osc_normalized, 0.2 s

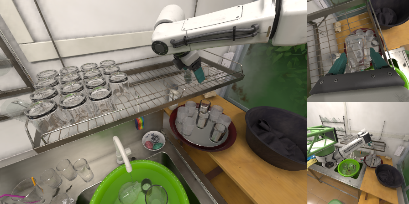R 954 -115 775, 8 -57 -82, -99 -13 0, 71. Base. Head -15 38. Camera 526 173 1015, 76 -21 -62, -26 -97 0

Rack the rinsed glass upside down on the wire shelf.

[-0.002, 0.008, 0.004, -0.199, -0.022, 0.002, -0.50, 0.000, 0.000, 0.000, 0.000, 0.000]
